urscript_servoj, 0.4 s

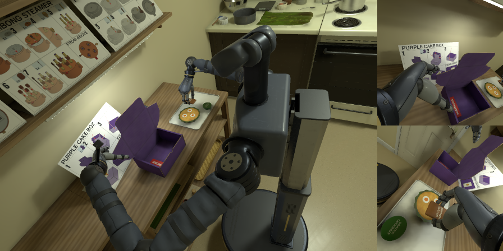R joints 26 54 -8 83 94 -94 -72, 485 -397 103, 2 6 -100, 22 97 6, 40, tips 15 16 125, 24 72 125, 6 72 125, -10 41 57, -21 41 52. L joints 72 57 -63 95 104 -48 35, 595 165 281, -13 -73 -67, -98 17 0, 96, tips 15 12 123, 21 -106 124, 4 -106 125, -13 -107 122, -28 -104 102. Torso joints 737. Base. Camera -16 562 950, 36 -62 -70, -93 -31 -20
servoj([0.4501, 0.9507, -0.1422, 1.4507, 1.6444, -1.6416, -1.2498]) # right
rq_move(148) # right
set_thumb([0.015, 0.016, 0.125]) # right
set_index([0.024, 0.072, 0.125]) # right
set_middle([0.006, 0.072, 0.125]) # right
set_ring([-0.010, 0.041, 0.057]) # right
set_little([-0.021, 0.041, 0.052]) # right
servoj([1.2631, 0.9983, -1.1081, 1.6588, 1.8151, -0.8420, 0.6098]) # left
rq_move(0) # left
set_thumb([0.015, 0.012, 0.123]) # left
set_index([0.021, -0.106, 0.124]) # left
set_middle([0.004, -0.106, 0.125]) # left
set_ring([-0.013, -0.107, 0.122]) # left
set_little([-0.028, -0.104, 0.102]) # left
set_torso([0.737])
set_base([0.000, 0.000, 0.0000])

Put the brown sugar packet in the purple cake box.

servoj([0.5032, 0.8034, -0.2271, 1.6373, 1.5914, -1.5638, -1.0091]) # right
rq_move(188) # right
set_thumb([0.016, 0.030, 0.123]) # right
set_index([0.024, 0.065, 0.124]) # right
set_middle([0.006, 0.065, 0.123]) # right
set_ring([-0.011, 0.042, 0.057]) # right
set_little([-0.022, 0.042, 0.050]) # right
set_base([0.000, 0.000, 0.0004])
